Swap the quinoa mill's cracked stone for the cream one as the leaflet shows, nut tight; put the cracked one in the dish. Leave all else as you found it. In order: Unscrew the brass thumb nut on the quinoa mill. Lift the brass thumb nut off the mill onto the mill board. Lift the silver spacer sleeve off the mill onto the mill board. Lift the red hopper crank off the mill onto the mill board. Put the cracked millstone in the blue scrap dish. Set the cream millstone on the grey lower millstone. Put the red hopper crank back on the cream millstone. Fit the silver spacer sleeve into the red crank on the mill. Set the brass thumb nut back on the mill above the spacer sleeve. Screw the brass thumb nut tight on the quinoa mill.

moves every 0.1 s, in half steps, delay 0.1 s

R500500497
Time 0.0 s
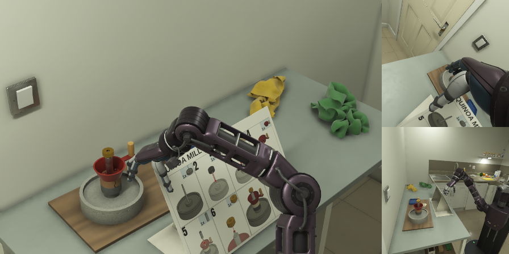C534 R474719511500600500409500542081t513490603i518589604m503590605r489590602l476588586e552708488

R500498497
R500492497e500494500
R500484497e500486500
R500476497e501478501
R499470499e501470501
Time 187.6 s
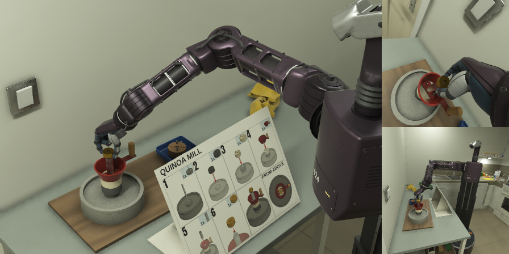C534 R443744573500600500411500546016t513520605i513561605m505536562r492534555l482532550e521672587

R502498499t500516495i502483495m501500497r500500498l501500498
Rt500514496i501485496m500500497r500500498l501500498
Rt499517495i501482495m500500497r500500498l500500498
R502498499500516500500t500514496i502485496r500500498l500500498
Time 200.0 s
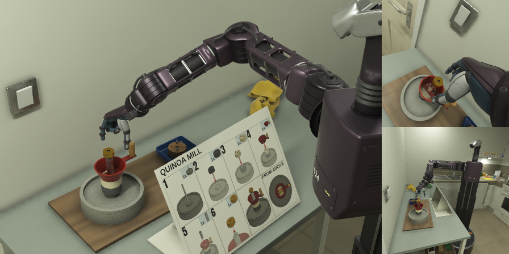C534 R449733572488598485415498553045t513500605i512579605m505536562r492534554l482533549e533673595

R561480515475528517500
R558482514475526517500
R555482514477526516500
R544486510482520512500
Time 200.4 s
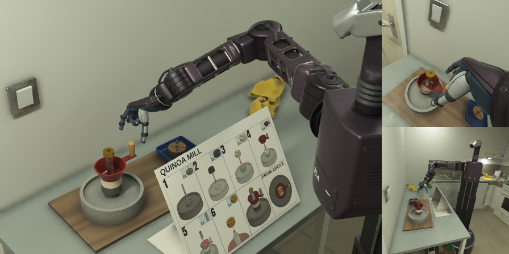C534 R460728575472592473428498569048t513498605i512581605m506537563r492533555l482533550e549675601

R531490506489514509500
R517494502494508505500
hold
hold
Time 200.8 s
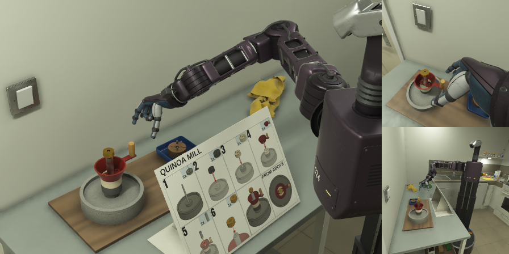C534 R467726577462587468436500577048t513498605i512581605m506537563r492534555l482533550e558676603

hold
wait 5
R497500497
hold
hold
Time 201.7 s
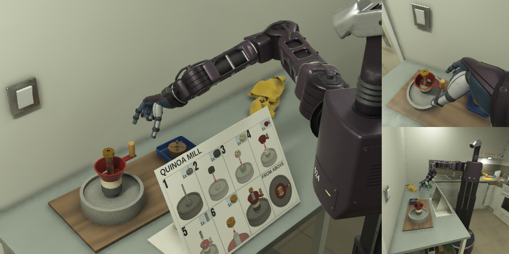C534 R467726577462587468436501577048t513498605i512581605m506537563r492534555l482533550e558676603

hold
hold
hold
hold
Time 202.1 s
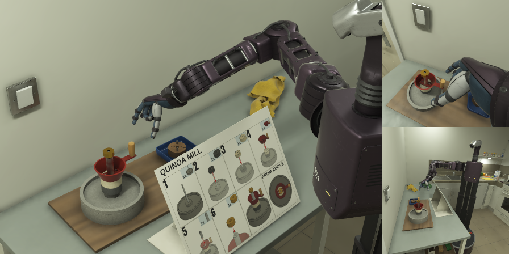C534 R467726577462587468436501577048t513498605i512581605m506537563r492534555l482533550e558676603

hold
hold
hold
hold
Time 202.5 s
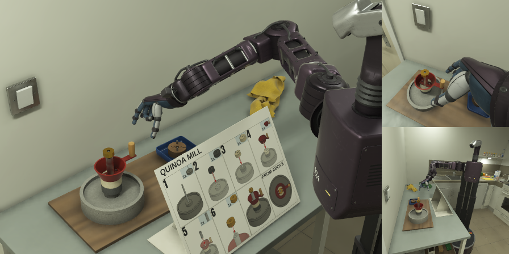C534 R467726577462587468436501577048t513498605i512581605m506537563r492534555l482533550e558676603

done
